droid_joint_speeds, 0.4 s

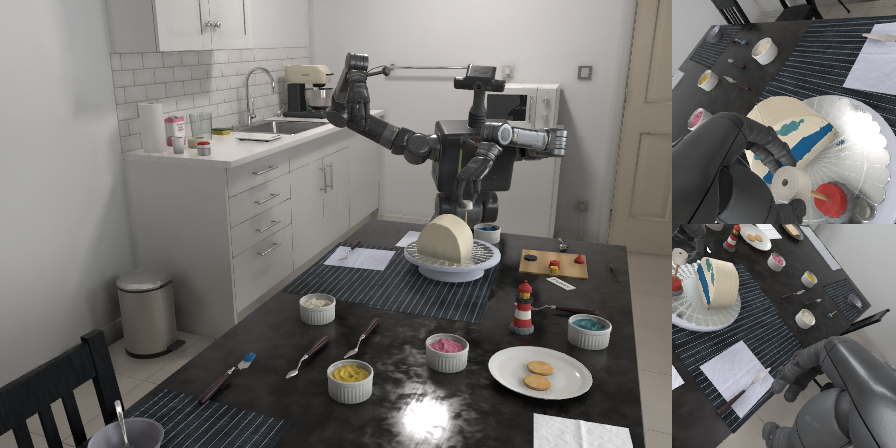R joints 49 118 7 101 119 -90 12, 333 -449 395, 0 0 -100, 100 1 0, 27, tips 15 26 125, 24 68 125, 6 68 125, -10 40 66, -21 39 59. L joints 114 -5 -84 51 92 -64 5, 620 -159 197, 0 0 -100, -61 79 0, 28, tips 15 -25 124, 24 -68 125, 6 -68 125, -10 -43 56, -22 -42 51. Torso joints 149. Base. Camera 2330 -579 664, -96 2 -29, 2 100 -2

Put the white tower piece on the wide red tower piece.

[0.00, 0.00, 0.00, 0.00, 0.00, 0.00, 0.00, 0.72, 0.000, 0.000, 0.000, 0.000, 0.000, 0.000, 0.000, 0.000, 0.000, 0.000, 0.000, 0.000, 0.000, 0.000, 0.000, -0.07, 0.02, -0.03, 0.06, -0.06, 0.06, 0.03, 0.86, 0.000, 0.000, 0.000, 0.000, 0.000, 0.000, 0.000, 0.000, 0.000, 0.000, 0.000, 0.000, 0.000, 0.000, 0.000, 0.000, 0.000, 0.000, 0.000]
